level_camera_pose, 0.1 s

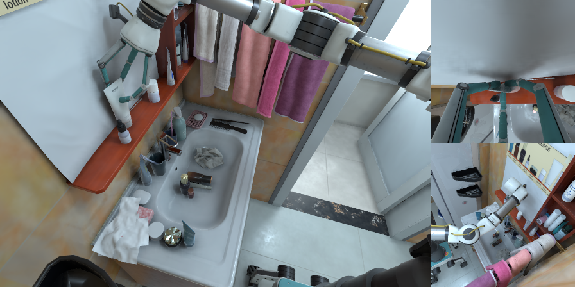R -238 364 482, -52 84 -17, 67 52 52, 17, tips 0 -14 198, 11 5 198, -17 10 199. Base. Camera 895, 5 75 66, 100 -6 0
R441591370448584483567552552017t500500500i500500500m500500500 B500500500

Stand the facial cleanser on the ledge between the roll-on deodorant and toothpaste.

R441591370448584483567552552002t500504499i493503499m511491496
